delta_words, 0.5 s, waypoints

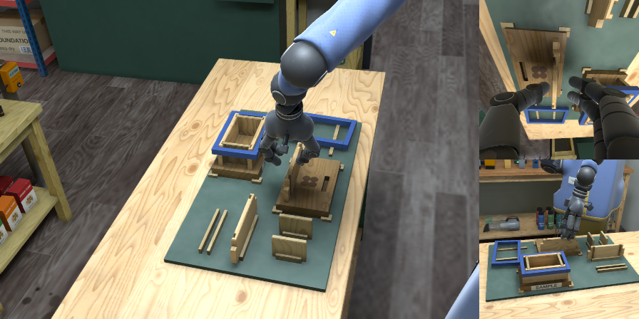R 63 862 1079, 1 95 31, -96 -8 27, 32, tips 0 -28 176, 15 26 178, -15 27 178. Base. Camera 993, -4 62 78, 100 7 0

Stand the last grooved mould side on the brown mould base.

R left 104 up 8 near 137 tipnear 34 ccw 2 tipleft 8 open 4t500498500i500502500m500502500 B500500500
